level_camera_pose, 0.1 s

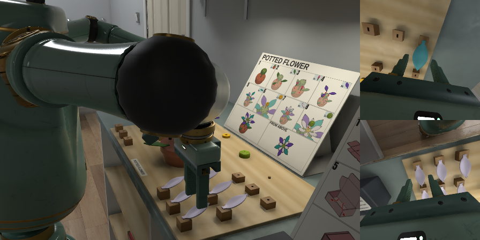R 30 356 585, 1 100 0, -38 0 93, 42. L -74 367 1183, 0 100 1, -37 -1 93, 57. Base. Camera 434, 0 32 95, 100 1 0
R507589396501600500462500593042 L481592546500600501463499593057 B500500500

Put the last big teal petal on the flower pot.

L481596546500600501463499593057
